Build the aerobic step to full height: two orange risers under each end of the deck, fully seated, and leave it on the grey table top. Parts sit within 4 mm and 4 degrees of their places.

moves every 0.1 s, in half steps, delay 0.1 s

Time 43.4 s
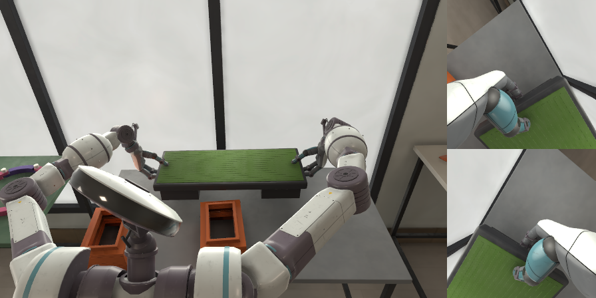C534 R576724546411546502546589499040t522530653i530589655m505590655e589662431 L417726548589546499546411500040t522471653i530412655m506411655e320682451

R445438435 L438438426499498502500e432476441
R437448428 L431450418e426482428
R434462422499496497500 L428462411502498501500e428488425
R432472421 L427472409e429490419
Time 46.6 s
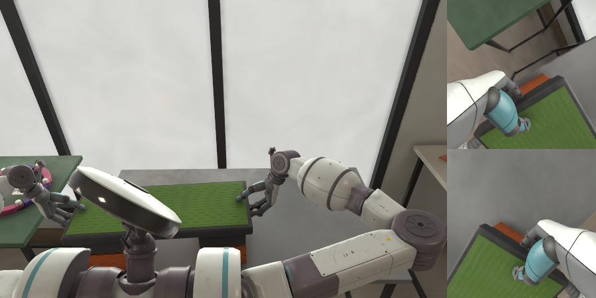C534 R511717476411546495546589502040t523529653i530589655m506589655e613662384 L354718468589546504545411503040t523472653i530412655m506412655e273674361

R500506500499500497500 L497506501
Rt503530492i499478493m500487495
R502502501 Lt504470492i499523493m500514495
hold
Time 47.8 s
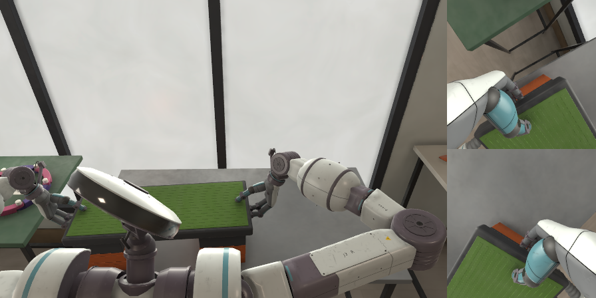C534 R512719477411546495546589502045t522524653i530589655m506590655e613662385 L353720468589546504546411503045t522477653i530412655m506411655e273674361

R529502502t499490500i500510500m500509500 L471502498t500509500i500490500m500490500
R549498502t500488500i500510500m500510500 L451498498t500512499i500489499m500490499
R565490502t500494500 L436488496t500506500i500493500
R574474503 L427474496t500502500e496502475
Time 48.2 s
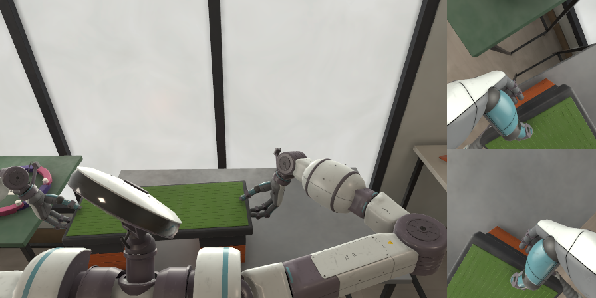C534 R519719477412547495547588502067t521513653i530600655m506600655e614663382 L346720468588547504546411504067t521487653i530400654m506400655e272673358

R573462504t500502500 L427462496t500498500i500499500
R564454504 L435454498
R553456504 L448456498
R537464503 L464466498
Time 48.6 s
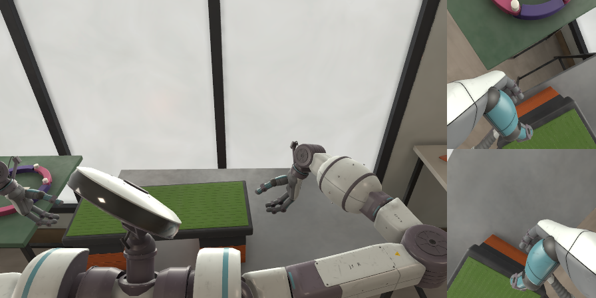C534 R534711478412547495546589502068t521514653i530602655m506602655e616665375 L331712467588547504546411503068t521487653i530398655m506398654e272673353

R522478501 L478478499
R511490501 L488490500
hold
hold
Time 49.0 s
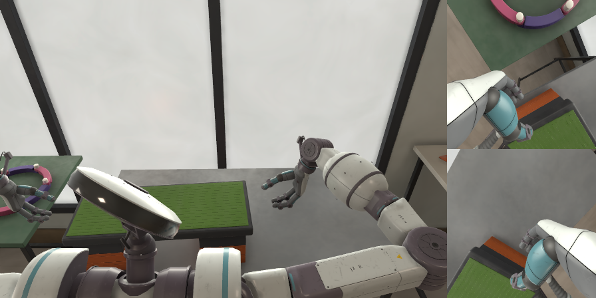C534 R538707478412547495547588502068t521514653i530602655m506602655e616665373 L327708467588547504547412503068t521486653i530398654m506398654e272673353

hold
hold
hold
hold
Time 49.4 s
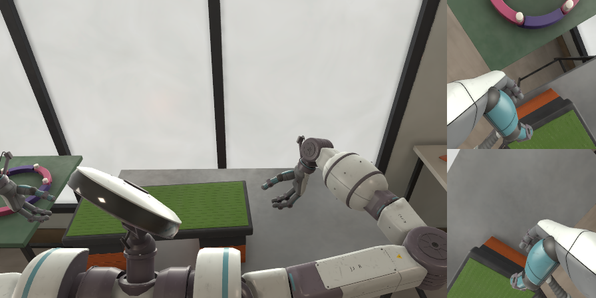C534 R538707478412547495547588502068t521514653i530602655m506602655e616665373 L327708467588547504547412503068t521486653i530398654m506398654e273673353

hold
hold
hold
hold
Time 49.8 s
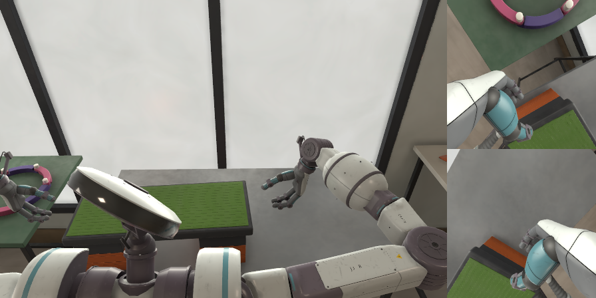C534 R538707478412547495547588502068t521514653i530602655m506602655e616665373 L327708467588547504547412503068t521486653i530398654m506398654e273673353

done
